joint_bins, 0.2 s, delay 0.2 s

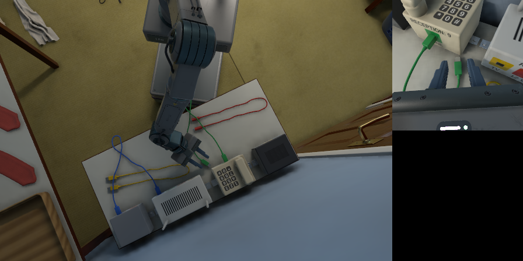R joints -22 51 -25 107 -78 -58 -144, 620 175 902, 32 69 -65, 91 -41 1, 34. Torso joints 572. Camera 629 156 1938, -12 -2 -99, -15 99 0

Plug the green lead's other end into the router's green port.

129 133 130 125 131 129 126 79 128
